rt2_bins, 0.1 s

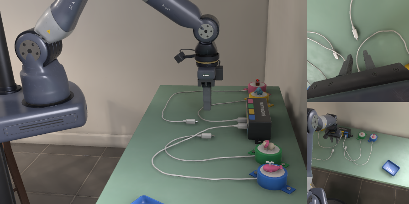R 496 -264 70, 0 0 -100, 52 85 0, 32. Base. Camera 8 -1176 492, 31 88 -37, 93 -35 -6

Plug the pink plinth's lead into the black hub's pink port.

0 120 136 126 128 129 129 181 128 128 128
